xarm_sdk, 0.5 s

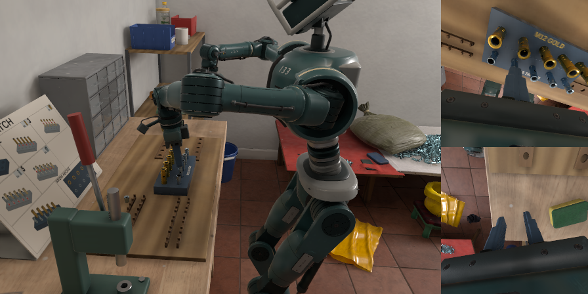R 365 -339 133, 1 1 -100, 97 26 1, 32. L 417 105 91, -16 0 -99, 15 -99 -2, 0. Base. Camera 251 1066 598, 4 -90 -42, -100 -5 3
right.set_servo_cartesian([364.8, -339.4, 133.2, 179.5, -0.2, 104.9])
right.set_gripper_position(247)
left.set_servo_cartesian([416.6, 104.7, 90.8, -178.8, 9.2, 8.6])
left.set_gripper_position(0)
base.move(0.0, 0.0, 0.0)

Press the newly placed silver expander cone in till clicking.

right.set_servo_cartesian([366.4, -339.2, 132.5, 179.6, -0.3, 104.9])
left.set_servo_cartesian([410.6, 109.6, 78.5, -187.6, -1.6, 8.7])
